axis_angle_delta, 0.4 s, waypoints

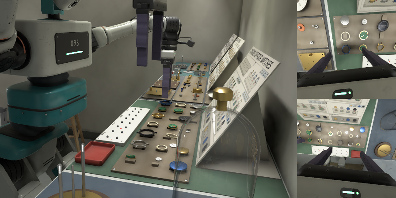R 459 -143 239, 0 0 -100, 2 -100 0, 115. L 415 240 61, 0 -1 -100, 17 -98 1, 128. Base. Camera 675 -837 332, -29 92 -27, 95 31 4

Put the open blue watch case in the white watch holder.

right position: -1.7 -7.9 -4.3; rotation: 0.05 0.23 0.97 1.5; gripper: 6.0
left position: 0.0 0.0 -1.1; rotation: 0.02 -0.01 1.00 1.3; gripper: 8.2
base: 0.0 0.0 0.0
